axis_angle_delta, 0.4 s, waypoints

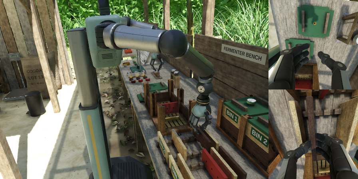R 491 -341 100, -6 0 -100, -99 -10 6, 8, tips 0 -13 144, 23 13 146, 0 13 146, -23 13 146. L 405 432 218, 0 1 -100, 99 10 0, 24, tips 0 22 145, 23 -20 147, 0 -20 147, -23 -20 147. Base. Camera 152 -1165 690, 2 93 -38, 99 -6 -8

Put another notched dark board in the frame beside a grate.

right position: -1.6 2.1 15.7; rotation: -0.25 -0.86 -0.43 0.1; gripper: 0.0; thumb: 0.0 2.8 -1.7; index: 0.0 -1.6 -0.7; middle: 0.0 -1.7 -0.7; ring: 0.0 -1.5 -0.7
left position: 0.0 0.0 0.0; gripper: 2.4; thumb: 0.0 0.0 0.0; index: 0.0 -0.1 0.0; middle: 0.0 -0.1 0.0; ring: 0.0 -0.1 0.0
base: 0.0 0.0 0.0
